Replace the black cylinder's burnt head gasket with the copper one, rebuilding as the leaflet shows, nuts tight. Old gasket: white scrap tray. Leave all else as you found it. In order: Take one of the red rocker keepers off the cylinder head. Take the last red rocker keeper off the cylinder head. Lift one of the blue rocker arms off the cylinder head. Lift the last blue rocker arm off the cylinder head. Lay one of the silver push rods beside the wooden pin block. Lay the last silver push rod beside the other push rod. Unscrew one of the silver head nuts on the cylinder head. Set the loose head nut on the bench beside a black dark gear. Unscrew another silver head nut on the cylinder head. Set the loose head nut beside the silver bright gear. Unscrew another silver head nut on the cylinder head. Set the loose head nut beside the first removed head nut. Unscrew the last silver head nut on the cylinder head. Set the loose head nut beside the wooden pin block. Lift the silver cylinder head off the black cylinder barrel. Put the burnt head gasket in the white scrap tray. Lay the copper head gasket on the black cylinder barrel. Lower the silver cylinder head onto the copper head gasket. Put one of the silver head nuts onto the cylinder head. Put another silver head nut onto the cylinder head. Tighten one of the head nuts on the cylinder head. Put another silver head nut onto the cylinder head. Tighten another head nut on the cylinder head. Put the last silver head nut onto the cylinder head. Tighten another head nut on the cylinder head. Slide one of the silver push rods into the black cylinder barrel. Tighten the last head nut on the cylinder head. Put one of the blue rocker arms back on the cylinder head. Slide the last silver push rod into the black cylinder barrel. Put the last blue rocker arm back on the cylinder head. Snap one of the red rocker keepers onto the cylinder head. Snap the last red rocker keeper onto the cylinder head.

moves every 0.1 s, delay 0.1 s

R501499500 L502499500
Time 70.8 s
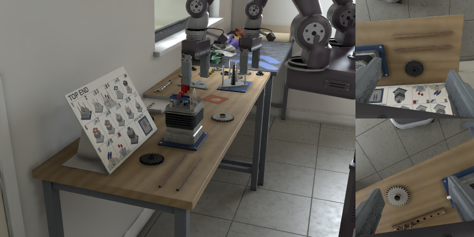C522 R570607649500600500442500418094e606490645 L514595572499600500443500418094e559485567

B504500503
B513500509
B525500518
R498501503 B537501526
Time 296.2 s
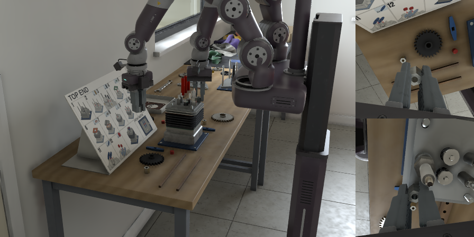C522 R521636642500600500401500515016e553517653 L467625583500600500576500564016e510514581

R502499502500528499500
R502499502500522499500
R502499502500521500500
R502499502501521500500
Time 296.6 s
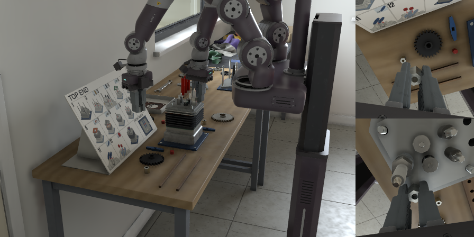C522 R520636642500600499420500560016e553518653 L466625583500600500576500564016e510514581

R502499502501520500500
R502499502500513499500
hold
hold
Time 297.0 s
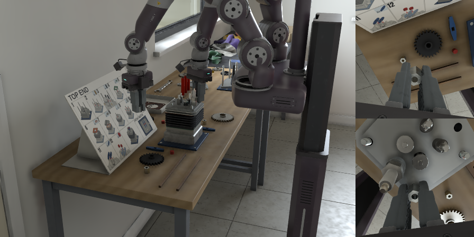C522 R520636642500600500437500577016e553518653 L466625583500600500576500564016e510514581

R502499502500502500510 L509496514
R502497502500502500509 L517493527
R502486502 L522490536
R501476503 L525489541500500500500
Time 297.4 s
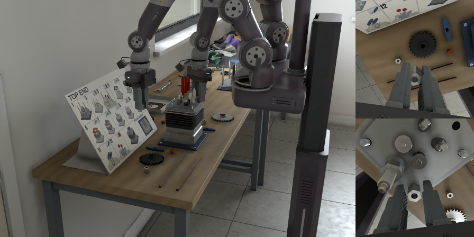C522 R521636642500600500438500578025e553517653 L470624589500600500576500564016e513512584

R501474514 L527490544
R500477527 L528491544
R500483538 L528492545
R499490545500500500503 L527495544
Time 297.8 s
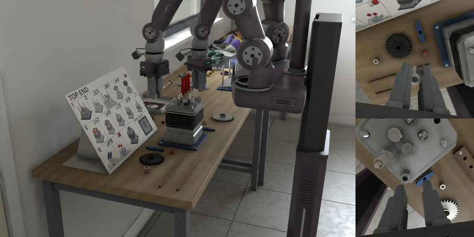C522 R521625648500600499438500579025e559511658 L481620607500600499576501565016e521508593

R500496548 L525504541
R500500548 L522512535
R499501548 L516519525
R499500546 L509522515
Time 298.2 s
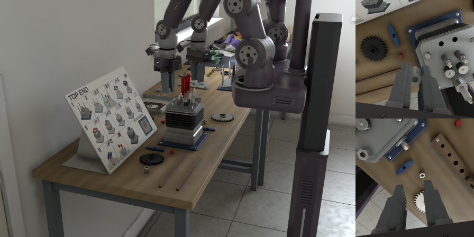C522 R521623668500600499439501579028e561509668 L492622624500600499576500565016e526508602

R500500539 L505515506
R500500529
R501499516
R501499505
